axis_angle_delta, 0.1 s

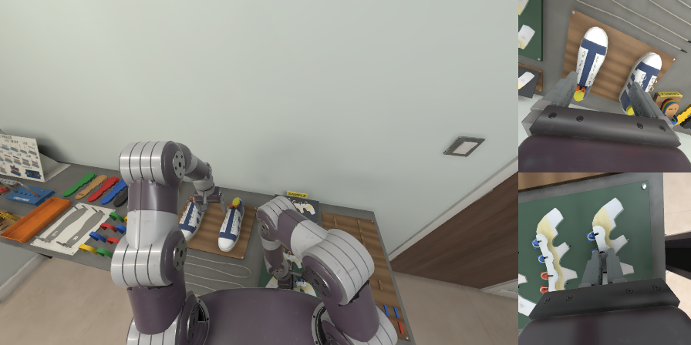R 239 -140 27, -5 -42 -91, -99 13 0, 14. L 455 215 250, 0 0 -100, 0 100 0, 94. Base. Camera 25 3 886, 72 1 -69, 2 -100 0

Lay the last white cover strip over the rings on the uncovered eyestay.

right position: 0.0 0.0 -0.4; rotation: 0.82 -0.56 0.11 0.1; gripper: 1.1
left position: 0.0 0.0 0.0; rotation: 0.50 -0.86 0.02 0.1
base: 0.0 0.0 0.0
